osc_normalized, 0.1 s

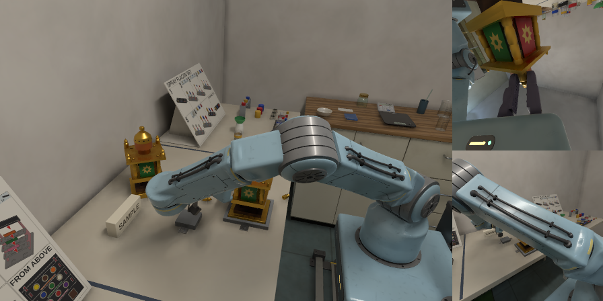R 511 49 149, -50 -85 -18, 86 -51 0, 14. Base. Camera 347 724 590, 22 -86 -46, -97 -26 3

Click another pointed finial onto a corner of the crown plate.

[0.000, 0.000, 0.006, 0.000, 0.000, 0.000, 1.00, 0.000, 0.000, 0.000]
